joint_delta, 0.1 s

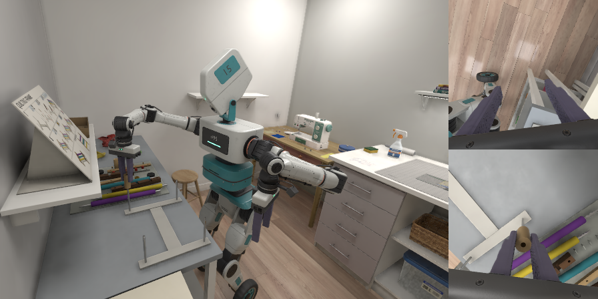R joints 107 27 -98 77 -76 93 17, 535 -150 189, 1 0 -100, 54 -84 0, 25. L joints 122 97 -102 120 -83 109 -50, 300 451 174, 0 0 -100, 97 26 0, 80. Torso joints 323. Base. Camera 858 813 709, -65 -67 -35, -74 67 7

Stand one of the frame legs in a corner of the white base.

R493498498501496492502490 B500500500
